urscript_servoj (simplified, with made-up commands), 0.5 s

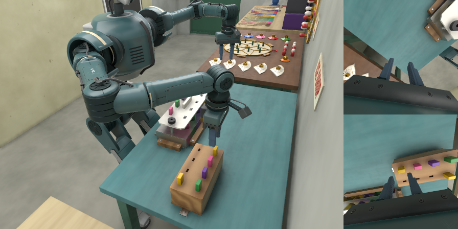R joints 91 45 -90 92 -88 90 -133, 500 -227 143, -1 1 -100, -1 -100 -1, 36. L joints 103 73 -94 117 97 -96 -18, 384 330 194, 0 1 -100, -88 -47 0, 38. Torso joints 372. Base. Camera 645 -785 627, -38 73 -57, 90 43 -5
right: servoj([1.5838, 0.7883, -1.5768, 1.6049, -1.5442, 1.5738, -2.3162])
right: rq_move(171)
left: servoj([1.7997, 1.2822, -1.6433, 2.0420, 1.6889, -1.6782, -0.3163])
left: rq_move(166)
set_torso([0.372])
set_base([0.000, 0.000, 0.0000])

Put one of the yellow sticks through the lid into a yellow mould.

right: servoj([1.5633, 0.7809, -1.5864, 1.5789, -1.5697, 1.5475, -2.3359])
set_base([0.000, 0.000, -0.0001])
